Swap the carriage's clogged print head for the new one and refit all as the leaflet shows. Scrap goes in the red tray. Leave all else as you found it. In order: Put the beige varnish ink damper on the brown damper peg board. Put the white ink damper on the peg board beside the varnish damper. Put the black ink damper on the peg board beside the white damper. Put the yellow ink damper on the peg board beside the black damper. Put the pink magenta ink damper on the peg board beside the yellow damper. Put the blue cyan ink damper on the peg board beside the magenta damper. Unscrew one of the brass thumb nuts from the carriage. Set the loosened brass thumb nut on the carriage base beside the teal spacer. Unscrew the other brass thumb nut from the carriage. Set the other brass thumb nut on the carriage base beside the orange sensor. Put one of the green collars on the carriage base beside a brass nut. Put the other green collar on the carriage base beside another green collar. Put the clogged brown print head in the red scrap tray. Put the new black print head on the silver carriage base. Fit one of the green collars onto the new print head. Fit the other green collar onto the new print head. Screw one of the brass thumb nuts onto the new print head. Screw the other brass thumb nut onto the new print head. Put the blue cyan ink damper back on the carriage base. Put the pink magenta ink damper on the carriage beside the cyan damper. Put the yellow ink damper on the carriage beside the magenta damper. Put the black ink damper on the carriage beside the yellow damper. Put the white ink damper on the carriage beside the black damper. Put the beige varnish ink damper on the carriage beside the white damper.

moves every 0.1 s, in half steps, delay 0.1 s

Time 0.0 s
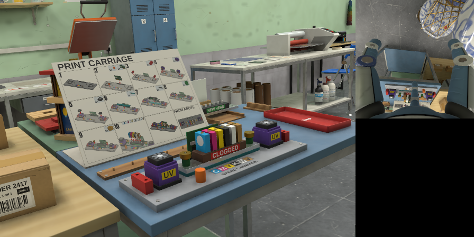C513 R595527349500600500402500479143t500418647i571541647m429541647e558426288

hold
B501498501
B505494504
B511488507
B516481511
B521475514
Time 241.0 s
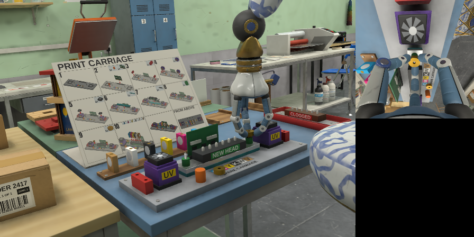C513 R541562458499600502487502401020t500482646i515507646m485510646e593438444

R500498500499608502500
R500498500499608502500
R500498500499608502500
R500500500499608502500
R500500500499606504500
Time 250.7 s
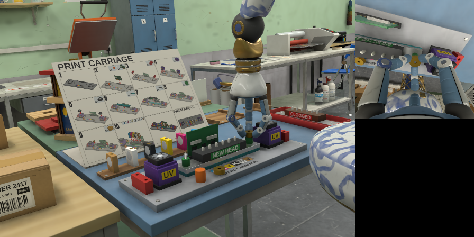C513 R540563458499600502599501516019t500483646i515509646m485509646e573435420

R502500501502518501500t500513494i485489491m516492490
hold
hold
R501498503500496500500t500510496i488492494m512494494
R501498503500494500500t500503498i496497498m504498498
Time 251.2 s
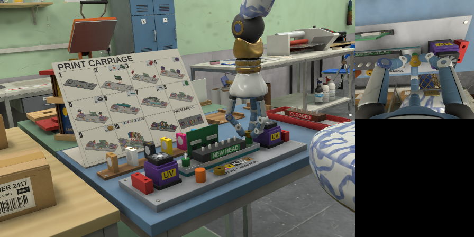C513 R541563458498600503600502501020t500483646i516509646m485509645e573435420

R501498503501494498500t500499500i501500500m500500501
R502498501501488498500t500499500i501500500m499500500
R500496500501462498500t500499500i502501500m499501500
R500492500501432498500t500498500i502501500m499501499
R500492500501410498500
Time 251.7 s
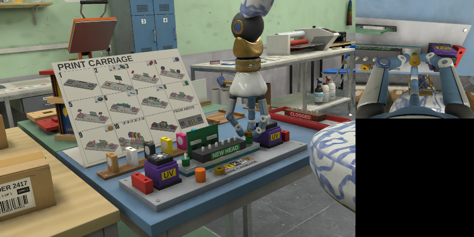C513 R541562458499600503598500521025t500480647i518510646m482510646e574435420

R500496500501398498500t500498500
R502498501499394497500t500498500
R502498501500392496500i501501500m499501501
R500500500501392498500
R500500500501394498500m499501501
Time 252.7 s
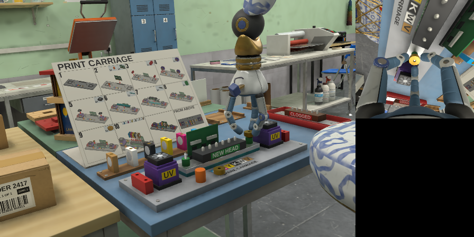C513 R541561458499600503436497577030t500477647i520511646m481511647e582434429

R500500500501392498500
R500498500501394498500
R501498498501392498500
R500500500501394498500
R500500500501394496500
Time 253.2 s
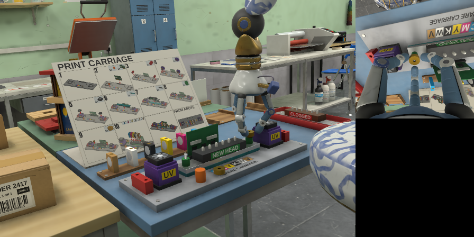C513 R541561458499600502401499489030t500477647i520511646m481511647e586434433

R500500500503392497500
R500500500501392498500e521504525
R500500500501392498500
R500498500501394498500
R501498498501394498500
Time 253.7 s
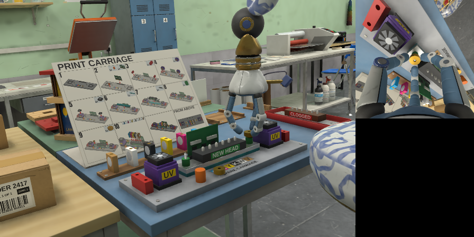C513 R541561458499600502455502411030t500477647i520512646m481511647e590436439

R500500500503392499500
R502500501503392499500
R500500500501394496500
R500506500501404496500
R500510500501418498500
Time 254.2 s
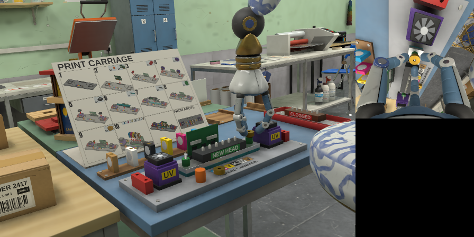C513 R541561458499600502541503409030t500477647i520512646m481511647e594438444

R500508500500452500500
R500502500500484500500
R500500500
hold
Rt500503500i498499500m502499500
R500500500500502500500t500505500i496498500m504498500
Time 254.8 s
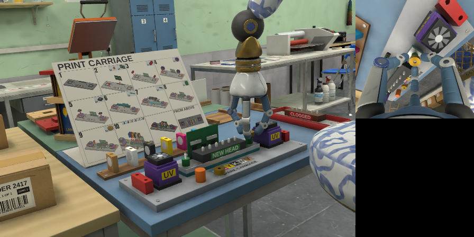C513 R541562458499600502566502425029t500478647i520511646m481511647e596440449

R500500500500504500500t500505500i496498500m504498500
R500500500500506500500t500501500i496497500m504497500
R500500500500510500500t500501500i500499500m501499500
R500500500499536502500t500507497i493496496m507496496
R500500500499566502500t500513494i487493492m513492492
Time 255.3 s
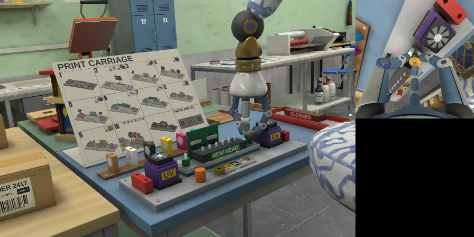C513 R541562458499600502560502420023t500481647i517509647m484509647e595440447

R501500498499588502500t500514494i484492492m515491492
R501500498499602502500t500511495i487494494m512493494
R501498498499608502500t500512494i485493492m513492492
R501498498497608501500t500514493i484492491m515491491
R501500498497608503500t500515493i483491491m516491491
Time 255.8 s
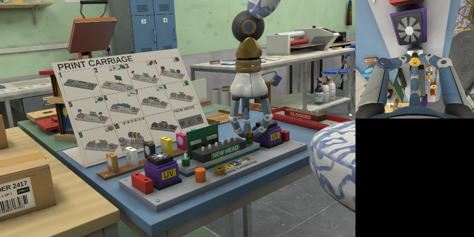C513 R541563458499600503477502403020t500482647i516509646m485508646e590437441

R501500498499608504500
R501498498499608502500
R499498497499608502500
R499500497497606501500
R499500497497606503500
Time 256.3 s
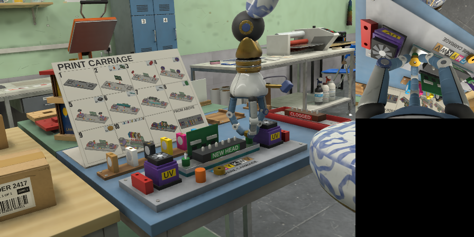C513 R541563458499600503406500466019t500482646i515509646m485508646e585435435

R498500499499608504500
R499500497499608502500
R499500497499608502500
R498500499499608504500
R498500499499608504500
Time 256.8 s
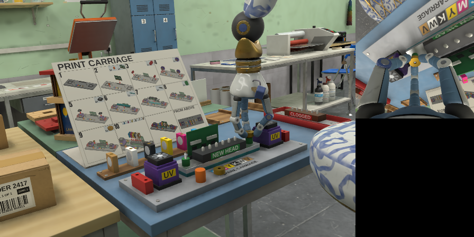C513 R541563458499600502420498560019t500483646i515509646m485508646e581434429

R498500499499608502500
R498500499499608502500
R498500499499608504500
R500500500499608504500
R500500500499608502500m517491490e490500488
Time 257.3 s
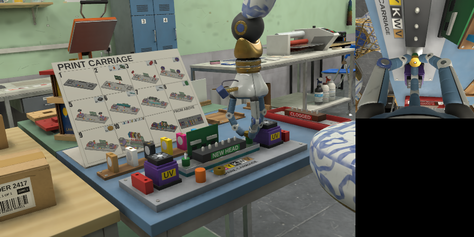C513 R541563457499600502508498600019t500483646i515509646m485509646e577434425

R498500499499608502500
R499500502499608502500
R499500502501606503500
R500500500501606503500
R500500500499598502500
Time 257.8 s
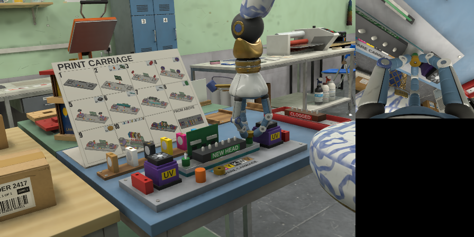C513 R540563457499600503588500548019t500483646i516509646m485509646e574435421

R500500500499582502500
R502500501500548500500
R502500501500516500500
hold
hold
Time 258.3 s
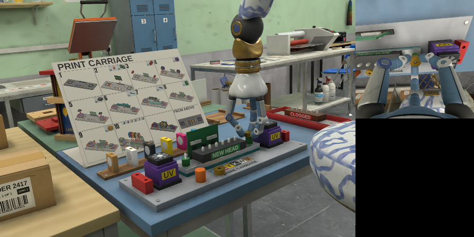C513 R540563458499600502600501501019t500483646i516509646m485508646e572435419

R500500500500498500500t500507497i491495496m509496496
R500500500500496500500t500501500i499500500m501500500
R502498501500494500500t500499500i501500500m499500500
R502498501500488500500t500499500i501500500m499501500
R500496500501464498500t500498499i502501499m499501499
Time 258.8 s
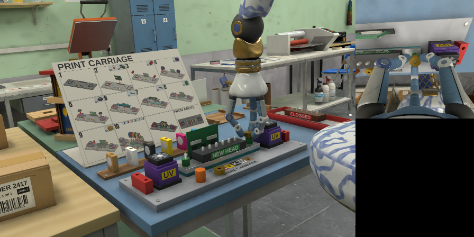C513 R541563458499600502600501507023t500481647i517510647m483509646e572435419

R500492500501434498500t500498499m498502499
R500492500501412498500i502501500
R500494500501398498500
R500496500501394498500t500499500
R500498500501394498500m499501501
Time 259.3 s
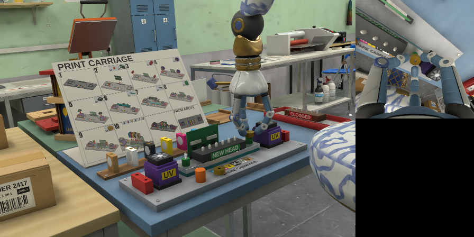C513 R541561457499600503565499576028t500478646i519511646m481511645e576434422

R502500501501394498500t500499500
R500500500501392496500
R500500500501392496500
R500500500501394498500
R500500500501394498500
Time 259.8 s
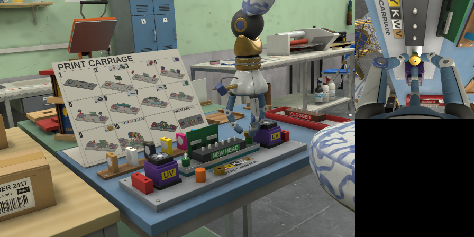C513 R541561458499600503471497596030t500478646i519511646m480512646e580434426

R500498500501392498500
R500500500501392496500
R502500501501394496500
R500500500501392498500
R500498500501392498500
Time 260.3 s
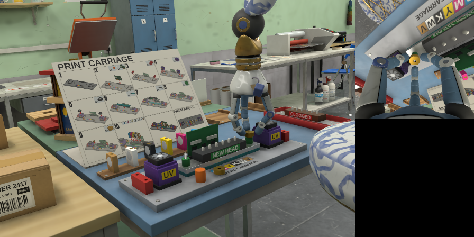C513 R541561458499600503404498528030t500478646i519511646m480512646e583434430

R500498500501394496500
R500500500501392496500
R500500500501394498500
R500500500501394498500
R500500500501392496500
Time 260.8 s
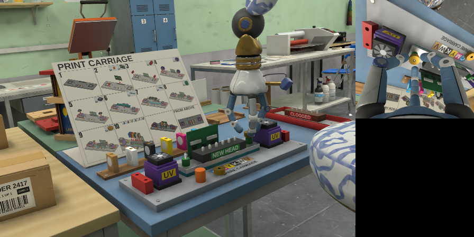C513 R541561457499600502424501435030t500477646i519511646m480512646e587435435

R499500502501392496500
R502498501501392498500
R502500501501392498500
R500500500503392499500
R500502500503396499500
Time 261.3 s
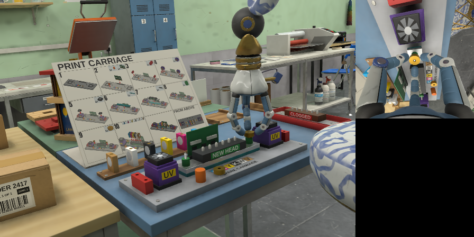C513 R541561458499600503514503401030t500477646i519511646m480512646e592437441

R501506498501406498500
R500510500501420498500e514516535
R499508502500452500500
R500502500500482500500
R500500500
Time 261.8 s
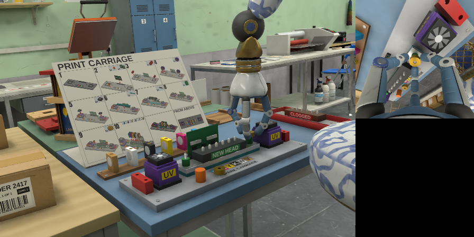C513 R541563458499600502566503425030t500477646i519511646m480512646e595439447

hold
R500500500500502500500t500502500i498499500m502499500
R500500500500504500500t500504500i496498500m504497500
R500500500500504500500
R500500500500506500500t500504500i496498500m504497500
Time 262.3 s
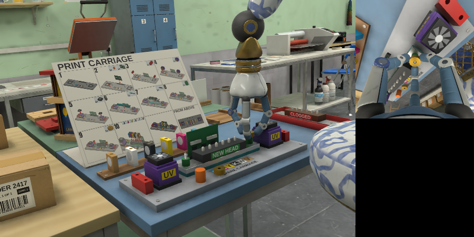C513 R541563458499600502565503424024t500480646i517510647m483510647e594439447

R500498500500512500500t500499500i500500499m504498500
R500500500500536500500t500503499i495497498m505497498
R502500501499564502500t500510496i486493493m512493493
R501500498499586502500t500512495i483491492m515491491
R500500500499600502500t500512494i483492491m516490490
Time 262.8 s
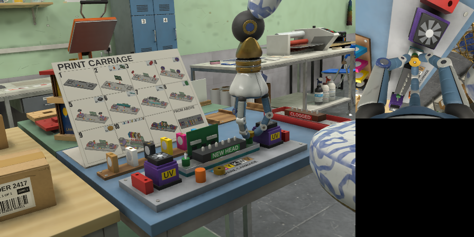C513 R541563458499600503535503406020t500482646i516508646m485509647e593438445

R500500500499606502500t500513493i482492490m517489489
R500498500499606504500t500514493i480491489m519488488
R500498500499604504500t500515492i478491487m520487487
R500500500497606501500
R500498500497606501500
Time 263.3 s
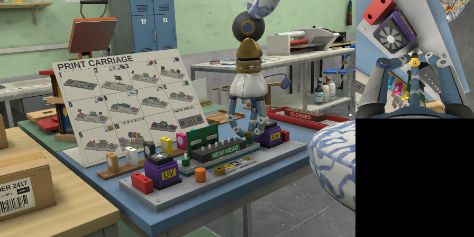C513 R541563458499600503442501418019t500483645i516507646m485509646e588436438

R500498500499606502500
R500500500499606502500
R500500500499606504500
R500498500499606504500
R500498500499606502500
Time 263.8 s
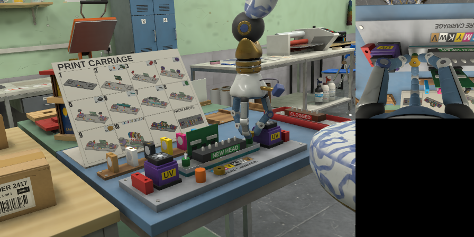C513 R541563458498600502401498512019t500483645i516507646m485509646e583435432

R500500500499606502500t500514493i478492488
R500500500499606502500
R500498500499606502500
R500500500499606502500
R500500500499606504500
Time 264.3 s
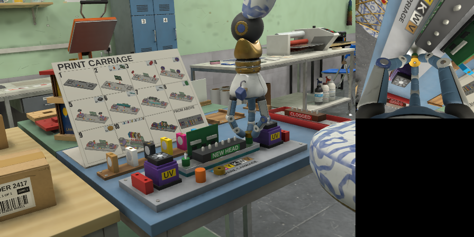C513 R541563458499600502447498585019t500483645i515508646m485509646e579434428

R500498500499606504500
R500500500499606502500
R500500500499606502500
R500498500501604503500
R500500500501606503500
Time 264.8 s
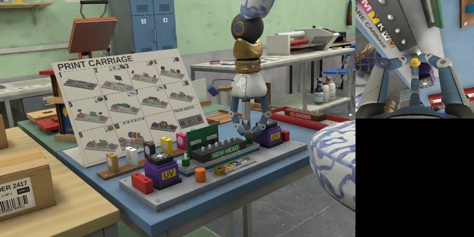C513 R541563458499600502549498587019t500483645i516508646m485509646e575435422

R501500498499606502500i477493487
R500498500499606504500t500509496i483497492m513489492
R500500500499606504500
R501500498501606503500i482497492
R500500500499608502500t500510496i480497491m514488491e488504481
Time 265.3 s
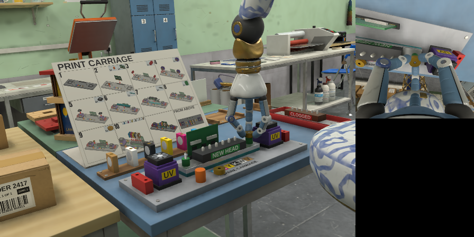C513 R541563458499600502599501517020t500483645i517507646m486511646e571435419

R500500500499602502500t500512495i478496489m514485490
R499498502499576502500t500514493i477493487m514482489
R500498500500550500500t500515492i477493487m514481488
R500500500500492500500m513480488
Ri476494487m512479488
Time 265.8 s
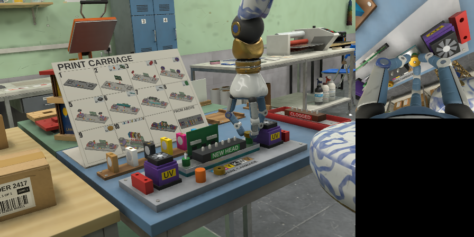C513 R541563457499600502588502452019t500482646i516508646m489513645e568436415

hold
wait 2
Rt500512495i483494492m512488492
R500500500500502500500t500504499i494498498m503494498
Rt500499500i500501500m499500500
R500500500500500500500t500499500i501501500m499500500
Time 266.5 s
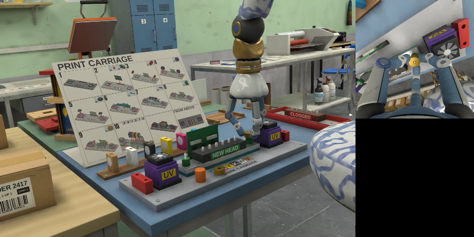C513 R541563458499600502592502462020t500481646i516508646m488512646e569436415

Rt500498500m498500500
R500496500t500498500i501501500m498500500
R498480499t500498499i502501499m498500499
R496466494500492500500i501501499
R486468480500460500500t500497500i504502500m495501500
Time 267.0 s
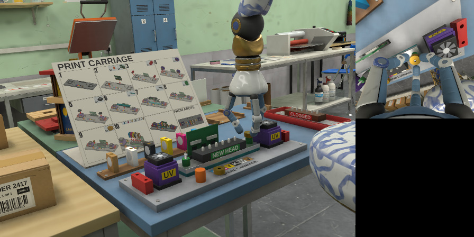C513 R540560457499600502593502463026t500478646i518510646m485513645e570435415

R477480466498428499500i504502501m494500501
R477490466499410497500t500497501i503502501
R483496472500406500500m497499501
R485498477498404499500
R485498477498404499500
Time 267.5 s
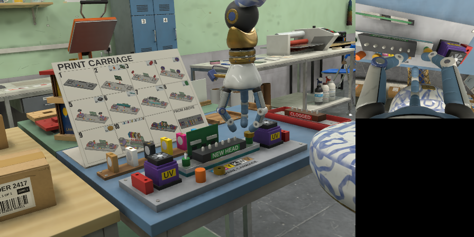C513 R535556449498600501591501541034t500475646i521512647m479513646e576433413

R485500477498404499500m499500500
R484500479500402500500
R484500479500402500500
R484498479498404499500
R487498478498404499500
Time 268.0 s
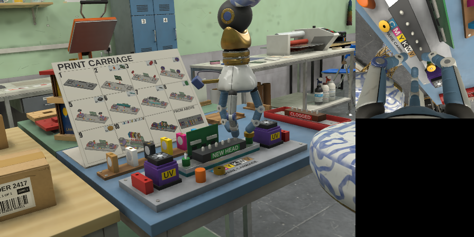C513 R531556443499600499524501597035t500475646i521512647m478513647e576433415

R487500478500404500500
R485500477500404500500
R484500479498404499500
R485500477498402499500
R485500477500404500500
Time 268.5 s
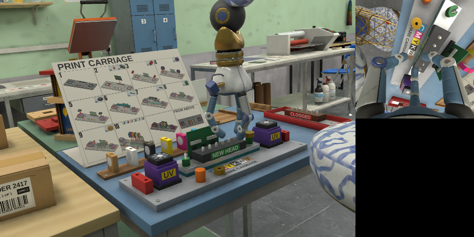C513 R527556437501600499439501579035t500475646i521512647m478513647e576433417

R485500477499404502500
R484500479499404502500
R486502480500402500500
R487502478500404500500
R485504477500402500500
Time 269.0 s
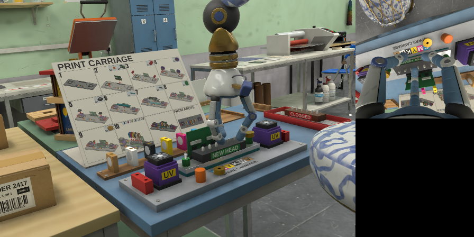C513 R524557432501600500401501510035t500475646i522512647m478513647e576434419

R485506477500404500500
R485508477499404502500
R486510480499404502500
R487522478500406500500
R485532477498414499500
